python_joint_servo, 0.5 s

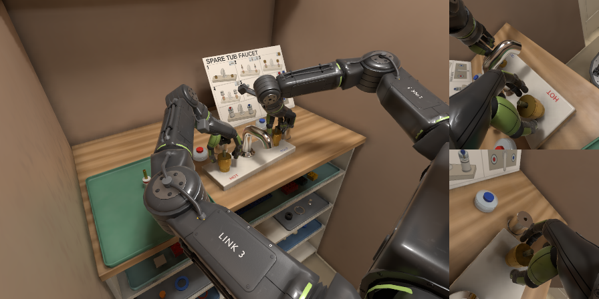R joints 111 34 -112 91 82 -108 136, 514 -270 69, 0 -1 -100, 7 -100 1, 54, tips 15 12 124, 24 82 125, 6 81 125, -10 41 66, -21 39 60. L joints 90 5 -75 47 114 -86 -67, 538 -43 73, -1 0 -100, 35 94 -1, 54, tips 14 -12 124, 23 -81 125, 6 -82 125, -10 -40 66, -22 -39 60. Torso joints 309. Base. Camera 111 354 505, 60 -56 -57, -69 -72 -1
right.servo_j([1.942, 0.594, -1.958, 1.590, 1.440, -1.889, 2.379])
right.gripper.move(0.054)
right.move_thumb(0.015, 0.012, 0.124)
right.move_index(0.024, 0.082, 0.125)
right.move_middle(0.006, 0.081, 0.125)
right.move_ring(-0.010, 0.041, 0.066)
right.move_little(-0.021, 0.039, 0.060)
left.servo_j([1.565, 0.085, -1.315, 0.823, 1.997, -1.506, -1.165])
left.gripper.move(0.054)
left.move_thumb(0.014, -0.012, 0.124)
left.move_index(0.023, -0.081, 0.125)
left.move_middle(0.006, -0.082, 0.125)
left.move_ring(-0.010, -0.040, 0.066)
left.move_little(-0.022, -0.039, 0.060)
torso.move(0.309)
base.move(0.000, 0.000, 0.000)

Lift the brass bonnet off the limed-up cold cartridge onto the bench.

right.servo_j([1.984, 0.599, -2.014, 1.625, 1.443, -1.827, 2.333])
right.gripper.move(0.023)
right.move_thumb(0.015, 0.027, 0.123)
right.move_index(0.024, 0.070, 0.125)
right.move_middle(0.006, 0.070, 0.124)
right.move_ring(-0.010, 0.041, 0.064)
right.move_little(-0.021, 0.039, 0.059)
left.servo_j([1.557, 0.131, -1.323, 0.914, 1.976, -1.436, -1.062])
left.gripper.move(0.023)
left.move_thumb(0.016, -0.027, 0.123)
left.move_index(0.023, -0.071, 0.125)
left.move_middle(0.006, -0.073, 0.124)
left.move_ring(-0.010, -0.040, 0.065)
left.move_little(-0.021, -0.039, 0.058)
